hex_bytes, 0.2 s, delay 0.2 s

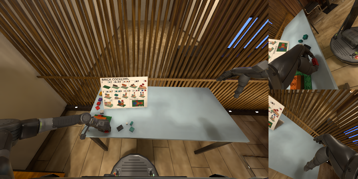R 468 315 323, 0 100 0, 0 0 100, 96, tips 15 -12 123, 21 106 124, 4 106 125, -13 107 122, -28 104 102. L -219 736 254, 0 100 0, -100 0 -5, 15, tips 15 -25 124, 15 -65 125, 6 -44 71, -10 -40 64, -21 -39 57. Base. Head 0 46. Camera 759, 0 72 70, 100 0 0

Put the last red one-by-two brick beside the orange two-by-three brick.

80080080080080080000080080080080080080080080080080080080080080080075F8CD745864799864FFF7FE83280E7FE7CE8178017FF7E98018017E9800800800800800800800800
